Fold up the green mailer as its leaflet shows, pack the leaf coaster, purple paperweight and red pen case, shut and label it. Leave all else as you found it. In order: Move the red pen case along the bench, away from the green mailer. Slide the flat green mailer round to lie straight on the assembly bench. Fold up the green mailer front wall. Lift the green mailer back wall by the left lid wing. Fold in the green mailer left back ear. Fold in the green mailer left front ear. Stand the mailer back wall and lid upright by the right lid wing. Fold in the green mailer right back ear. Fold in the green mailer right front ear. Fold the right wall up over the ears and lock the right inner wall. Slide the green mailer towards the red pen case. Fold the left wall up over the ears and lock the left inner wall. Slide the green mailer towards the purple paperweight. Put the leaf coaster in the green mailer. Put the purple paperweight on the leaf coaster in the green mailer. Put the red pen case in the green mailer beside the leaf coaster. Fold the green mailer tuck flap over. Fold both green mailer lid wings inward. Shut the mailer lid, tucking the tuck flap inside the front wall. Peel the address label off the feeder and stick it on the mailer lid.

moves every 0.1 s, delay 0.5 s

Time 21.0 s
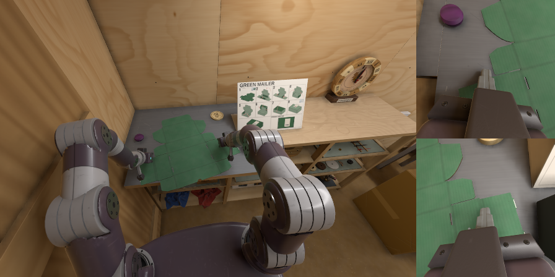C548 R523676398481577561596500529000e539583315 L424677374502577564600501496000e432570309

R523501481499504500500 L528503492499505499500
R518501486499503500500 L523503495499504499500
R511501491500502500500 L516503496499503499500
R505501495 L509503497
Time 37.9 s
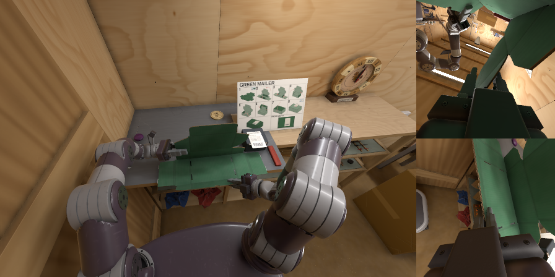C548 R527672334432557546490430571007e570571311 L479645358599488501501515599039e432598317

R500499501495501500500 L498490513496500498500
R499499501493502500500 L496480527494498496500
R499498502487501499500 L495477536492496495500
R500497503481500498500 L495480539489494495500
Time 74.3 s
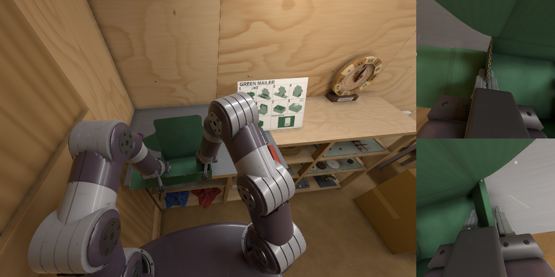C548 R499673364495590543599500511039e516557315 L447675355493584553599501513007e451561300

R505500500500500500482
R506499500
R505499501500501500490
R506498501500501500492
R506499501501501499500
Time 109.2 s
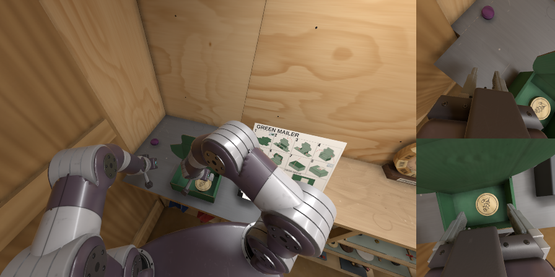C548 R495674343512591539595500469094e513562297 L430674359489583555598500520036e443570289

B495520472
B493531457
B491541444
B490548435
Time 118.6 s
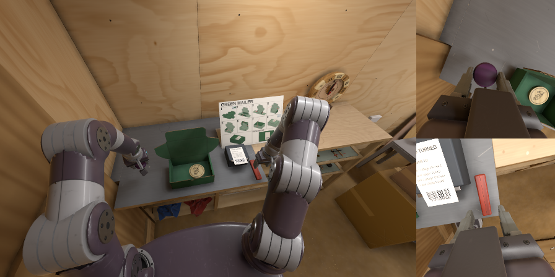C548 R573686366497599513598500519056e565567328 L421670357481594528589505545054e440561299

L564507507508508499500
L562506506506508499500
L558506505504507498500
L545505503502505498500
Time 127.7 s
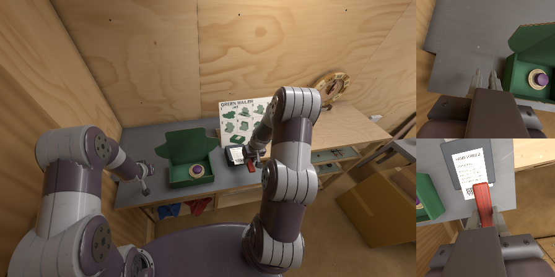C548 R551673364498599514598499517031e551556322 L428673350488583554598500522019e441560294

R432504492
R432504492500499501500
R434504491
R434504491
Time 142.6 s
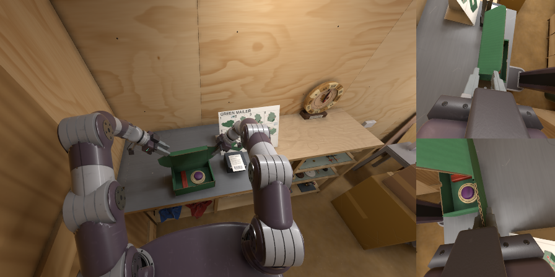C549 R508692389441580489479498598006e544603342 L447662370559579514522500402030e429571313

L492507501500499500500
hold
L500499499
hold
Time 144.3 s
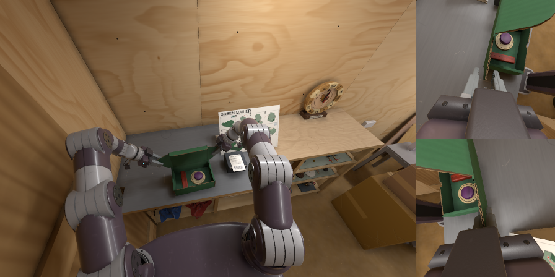C549 R508692389441580489479498598006e544603342 L439688371557580521532502405031e423589319

R500500498499500500500
R500500498499501500500 L502500499500499500500
R499500497499507500500 L503500497500493500500
R498500495500514500500 L504500496500485500500
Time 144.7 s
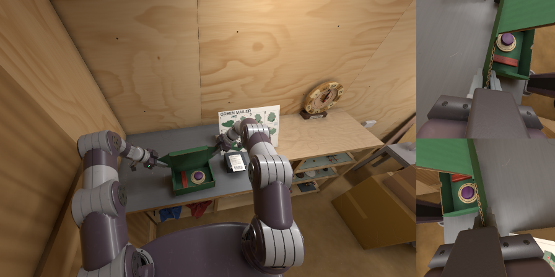C549 R508692389441580489479498598006e544603341 L442693372556580521533502406007e424592320

R497500493500521501500 L506500494500477500500
R496500491500526501500 L507500493500473499500
R495500490500529501500 L508500493500471499500
R494499489500530501500 L509500493500471499500
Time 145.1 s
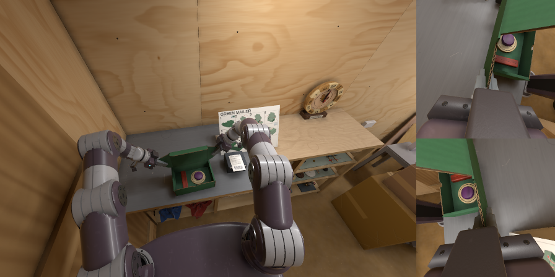C549 R508692389441580491482498598006e544602341 L443693372556580524537502407007e424591320

R493499489500530501500 L510500493500471500500
R493500489500530501500 L510500493500472500500
R493500490501530502500e484497470 L511501494500472500500e516497500
R493500491502530502500 L511501495501472499500
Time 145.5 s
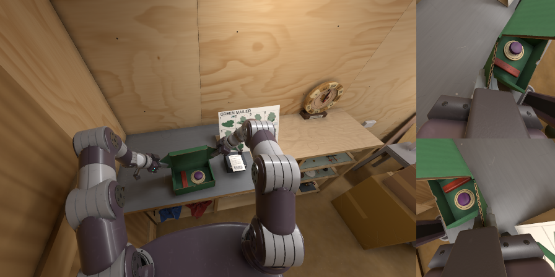C549 R508692387440579509513498599006e544595337 L443693370546579541564502424007e426586318

R492500492502530502500 L511501496502472499500
R492500493503529502500 L511501496502472499500
R493500493503526503500e486512468 L509501496502476499500
R493500493503522503500 L508501497503480499500
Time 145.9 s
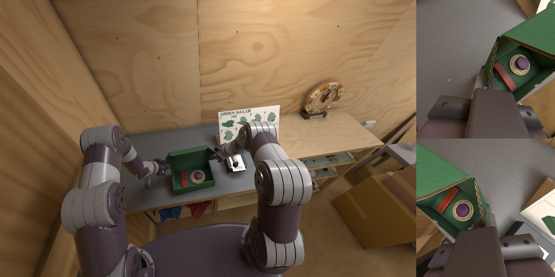C549 R506692384450579535555498584006e540588328 L446693368525578557591502458007e434581316

R493500494503520504500e485502492 L507502498504481499500
R492501494505521505500 L507503498506480499500
R493503493509521506500e475500508 L507504497510480499500e531517495
R496506491515515507500 L506507493515486501500
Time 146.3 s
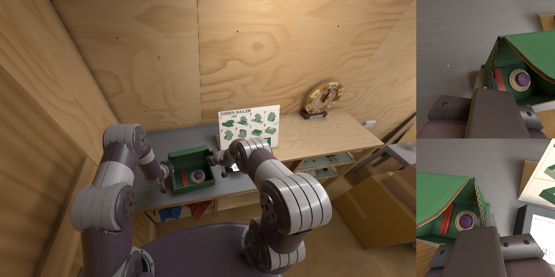C548 R503692381470576558588498548006e532591309 L450693367497576565600502502007e451581317

R500508490519506506500 L504509491519494503500
R502510491522498504500 L501511490521503506500
R504511491523493502500 L500512490521507508500
R503509493518493501500e492531522 L500510492517507507500
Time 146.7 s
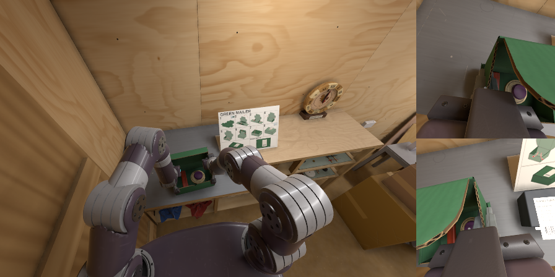C548 R501694379484571568597501522006e527593307 L452695366481571568596500528007e460584318

R502506495513496500500 L500507494512505505500
R500503497 L500504496
R500500498502499499500 L500502497502501500500
R499499498
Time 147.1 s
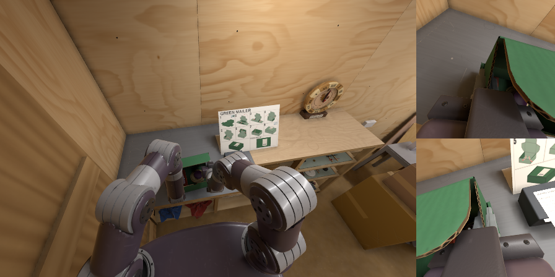C548 R502696376483548586598504517006e522601307 L453697363474548584595497532007e469598318

hold
L500499499500500500500
hold
hold
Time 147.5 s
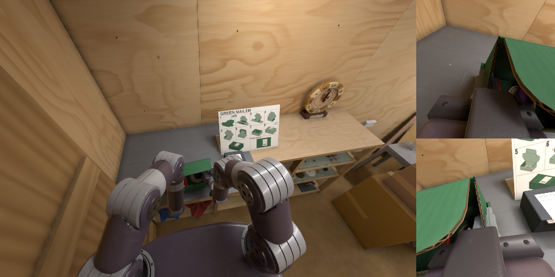C549 R503699374478533592597502523006e520611312 L453699361475534591596500526007e471612317

hold
L500499499500500500500
hold
hold
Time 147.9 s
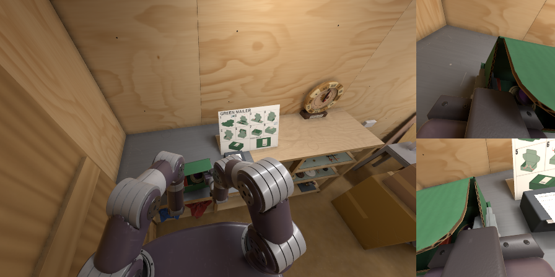C548 R503699374477533592597502524006e520611313 L453699361475534591596500527007e471612317

hold
L500499499500500500516
hold
R500499499
L502497492501501499500
L504494482
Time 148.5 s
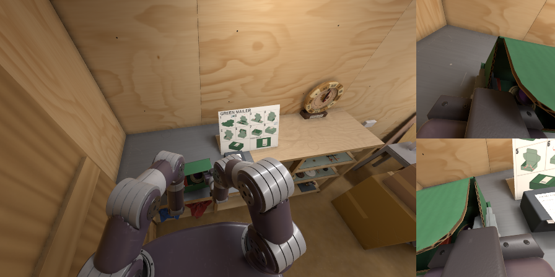C548 R503698374477534591597502524006e520611313 L453699361475534591596500527007e471612317

L507490470
L508486462500501500500
L504484462499506500500
L500484466497513501505
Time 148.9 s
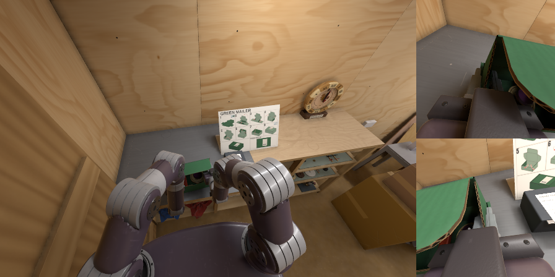C549 R503698374477534591597501524006e520611312 L454699360475534591596499526023e471612317

L494487475495520501500
L490489482493527500500
L489486488492532499505
L491480492492535500500
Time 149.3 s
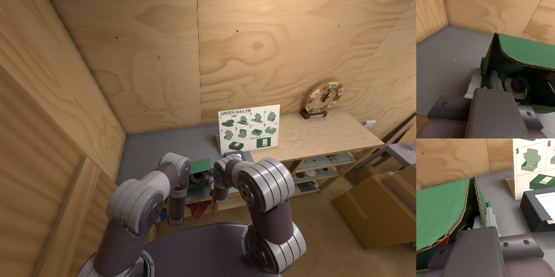C548 R503698374477534591597501524006e520611313 L456695348477534591597499524023e476610314

L494474497491537503513
L497469503489538506500
L502467508487536508514
L506467513485535509500
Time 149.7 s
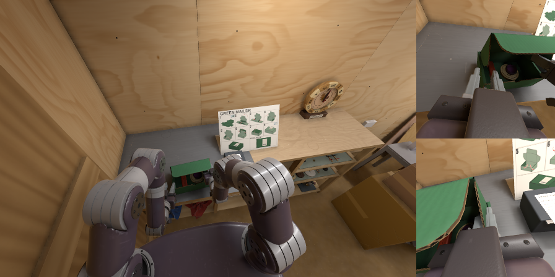C548 R503698374477534591597501524006e520611313 L453689339510544589599500489033e444602315

L513473517483533508511
L522481523481532507500
L533488527478530505512
L541493528477527504500
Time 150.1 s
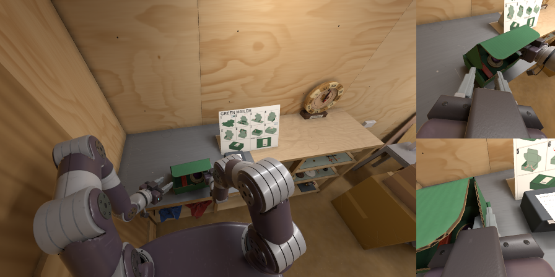C548 R503698374478534591597501524006e521611313 L453677340548558566581500441060e423575305

L545498525479523503505
L546502522483517503500
L546507518489510501500
L545511514495505500500
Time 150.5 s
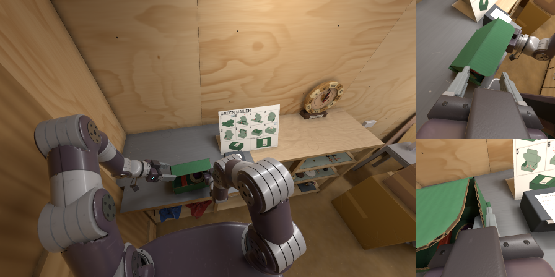C548 R503698374478534591597501523006e520611313 L462669349563575521547486413083e434564307

L539514509
L531515506
L521514503
L512511501
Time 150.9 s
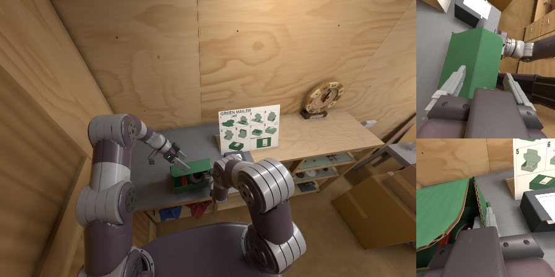C549 R503698374478534591597500524006e520611312 L480670359560578485525464410088e447575318

L505507499
hold
L500502497
hold
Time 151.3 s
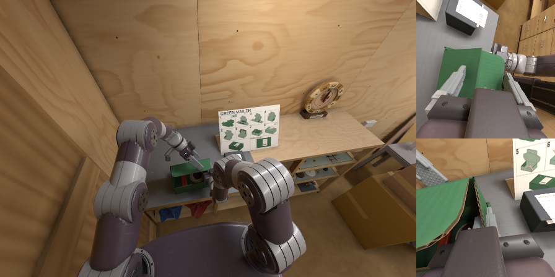C549 R503698374478534591597500523006e520611312 L493675362560578483522463410088e454582322

hold
R500498500499500500516
hold
hold
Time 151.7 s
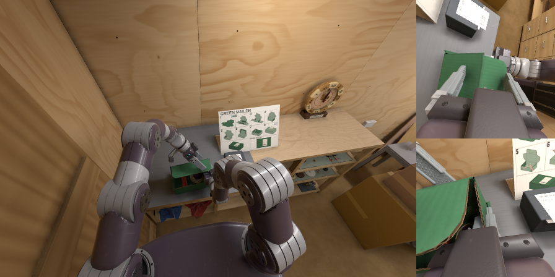C549 R503699374477533592597501524006e520611312 L495678363560578484523464410088e456584323

hold
R501498493
R504494482e494494501 Le498502501
R507489471e491489504 Le499503501
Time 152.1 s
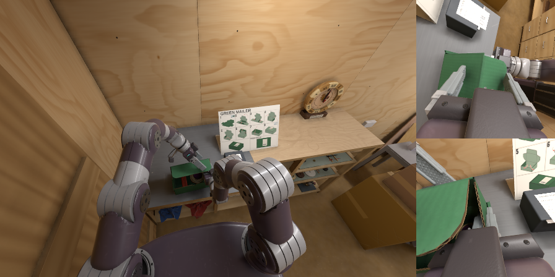C549 R503698374477534591597501524022e520611312 L495678363560578484523464410088e456584323

R510486464e492488503 Le499502500
R513487466499495499497e504489506 Le499502500
R516490474498488498500e527490516 Le500502500
R517496486495480498496e555490524 Le499502500
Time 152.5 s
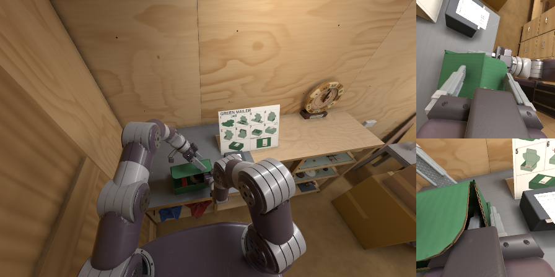C549 R503698371477534591597501524022e520609312 L495678362561578484523463410088e456584323

R516502497493472497500
R514504503492466494485
R511504505492465490500
R505504505492466486500
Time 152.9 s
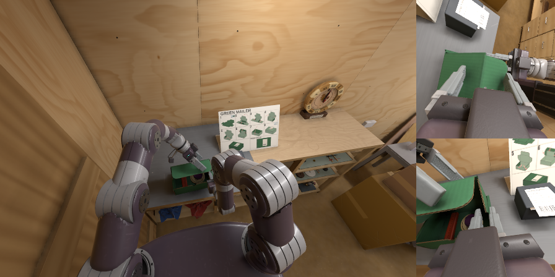C548 R509693358471537588595500531019e522604316 L495678363561578484523463410088e457585323

R500504506492467483500
R497504506492466480500
R497504507492466479500
R498504508492468480500
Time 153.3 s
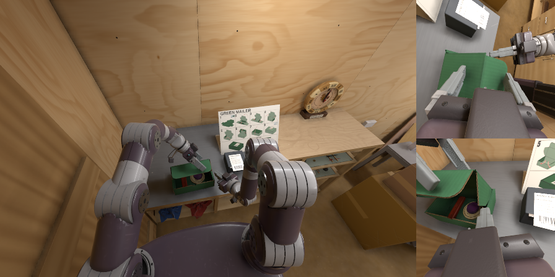C549 R513694358444547568577499564000e543599322 L495678362561578484523463410088e456585322

R499504508493469481500
R498505507494474483500
R496508505496480487500
R494509502498488492500
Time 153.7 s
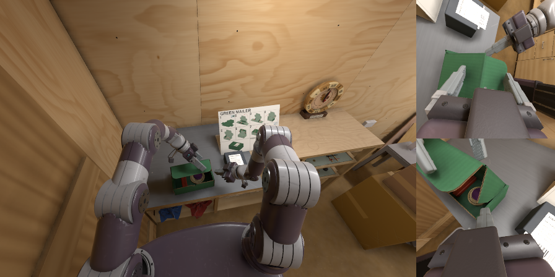C549 R513696361435571527532494594000e550588328 L495678363561578484523463410088e456585323

R493508499499494496500
R494505498
R497502498
hold
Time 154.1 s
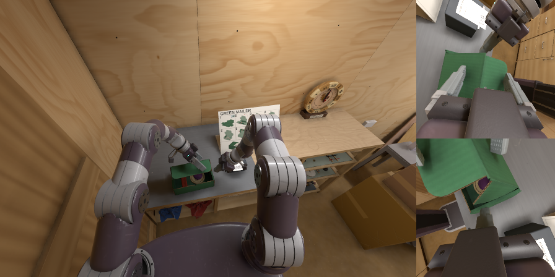C549 R512698364447585500498499600000e544586334 L495678362561578484523463410088e456585322

hold
R500502498
R500507496
R500509495
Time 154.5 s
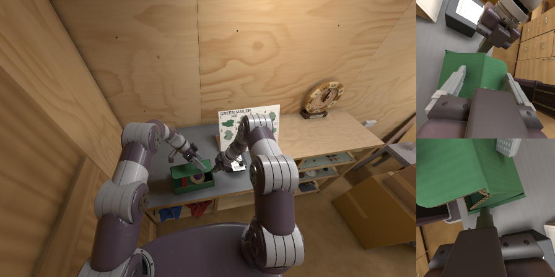C549 R510702365452587494489501599000e540589337 L495678362561578484523463410088e456585322

R500507495
R500505496
R500504498
R500503499
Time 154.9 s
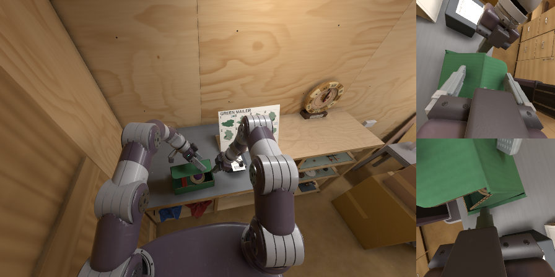C549 R510703364452587494489501599000e540589337 L495678362561578484523463410088e456585322

hold
hold
R500501499 L499504497505500501495
R500503499 L499508496510501502486
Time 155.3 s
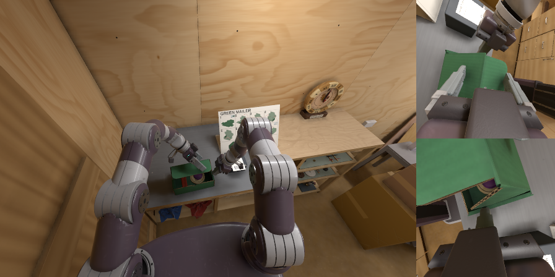C549 R510706363452587494490500599000e540592338 L495678362561578484523463410088e456585322

R500505499 L499510495514501504500
R500506499 L499510495516501504488
R500507499 L499509497518500504500
L499507499518500505487
L499506500518500505500
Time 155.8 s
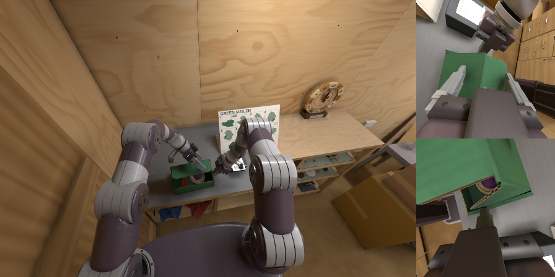C549 R510706363451587494489501599000e541593338 L495679362560579488523468408074e456583321

R500508499 L500506500518500505491
L500505500518500505500
L500504501516500505497
L499504502513500504500
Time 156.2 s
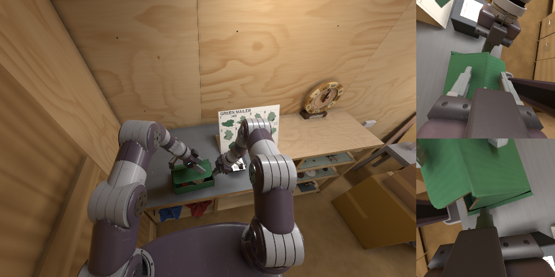C548 R510706364451587495490500599000e541593339 L495683362556583504524489403062e458579320

L499503503509500502500
L499502503505500501500
L500501503
hold
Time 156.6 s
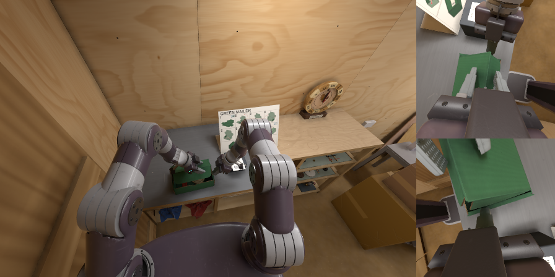C548 R510706365450587495490500599000e541594340 L495685361550582528524518405038e461576314

hold
L501504501505500501500
L502508499510501502500
L503511496514501503500
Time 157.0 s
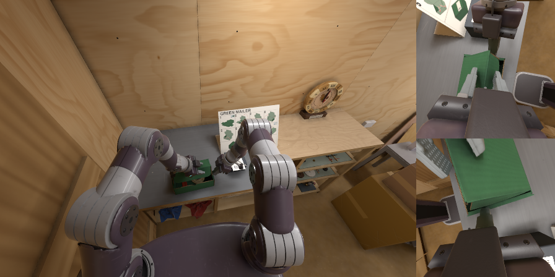C548 R510706365450587495490500599000e541594340 L494686361547580536523529407038e461577312

L503513495515500504500
L503515494514500504500
L503515494511500503515
R500507499 L503516492504500501500
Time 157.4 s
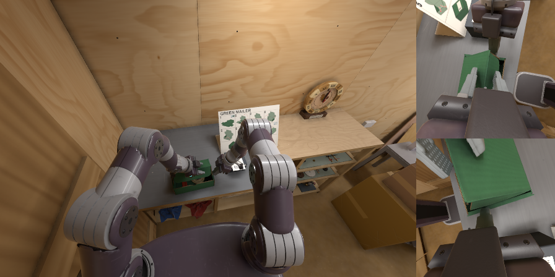C548 R510706365450587494490500599000e541594340 L494687361547580538523531408039e462578311

R501506499 L503515490496499499516
R502503499 L503515488491499497500
R504498500 L503513489489500497500
R507491500 L503512490491500498500
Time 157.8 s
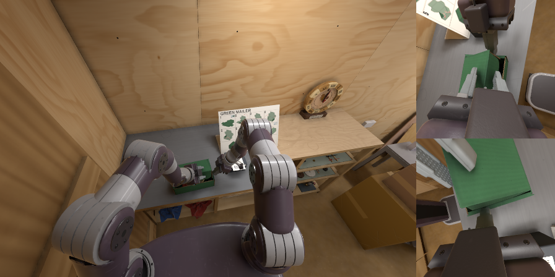C548 R510706365450587495490500599000e541594340 L495692358543573553521550416039e465585306

R509484499501500499500 L503509492
R511480496 L502509492
R511480495 L501507494499500500503
R512481495 L500506495
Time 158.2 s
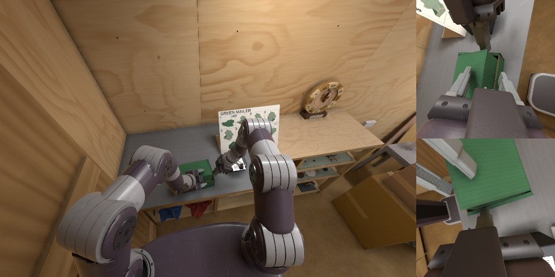C548 R510706364450587494490501599000e541593339 L496698354543573553522549415064e467590305

R511484495 L500505497
R509487496 L500505497
R506491497 L500503497
hold
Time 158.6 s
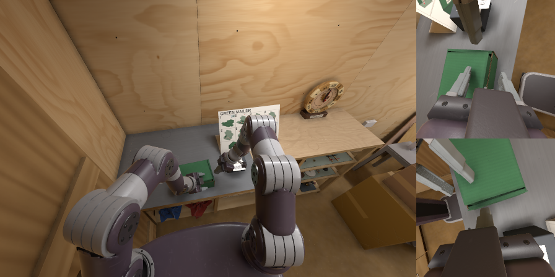C549 R514701363452587495490500599000e543588336 L497703350544576547523542412064e467592306

hold
R499499499
hold
L499501499
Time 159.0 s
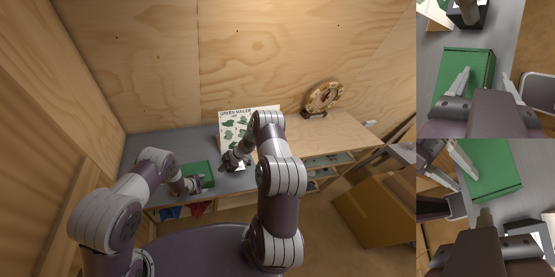C549 R518694362452587495490500599000e546582334 L497705349544577547523541412067e467594306

L499503499
L498505499499501499500
hold
L498502499
L499501499
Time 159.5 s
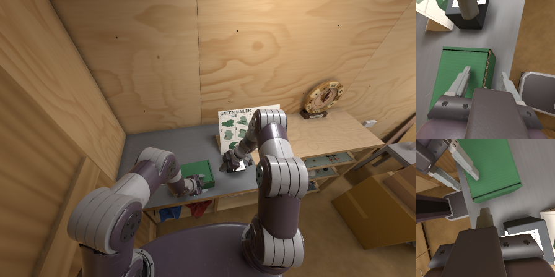C549 R519693362452587495490500599000e547581334 L497706349544577547523541412067e467594306

L499502499
L499503499
hold
hold
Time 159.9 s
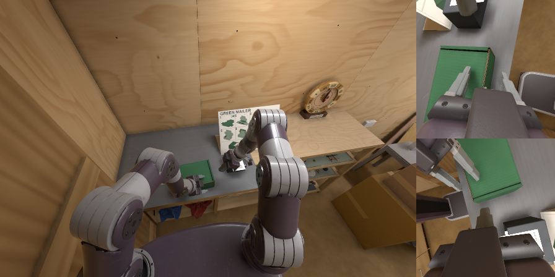C549 R519693362452587495490500599000e546581334 L497707349545576546522540411067e466596307

hold
R507500499509502498513 L499495498
R514501499519504496500 L498486498499499500494
R521501496526506495500 L492478501497499500500
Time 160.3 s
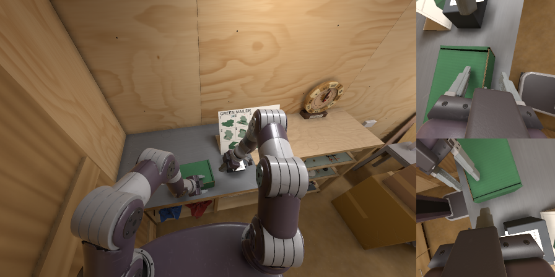C548 R519693362452587495490500599000e546581334 L497707349545576546522541411067e466596308

R526500494530506493504 L485476504495498500474
R529500494534507492500 L473477510491496499500
R529501495536508491507e505522447 L461479516487495498481
R530500496537508491500e509524475 L452482521485494498500e480487512
R532499498537508490507 L448484524484493498480
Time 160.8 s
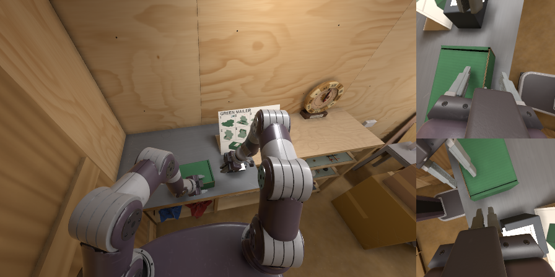C549 R522694362454588507492488599013e548579330 L497705349545577546523540411065e466594306

R532498497535509490500 L448486523484493499500
R528496495532508492500 L452488519484494499500
R522496494525506494500e521538511 L463491514488495499500
R515496494518504496500e517530508 L474494508492496500500
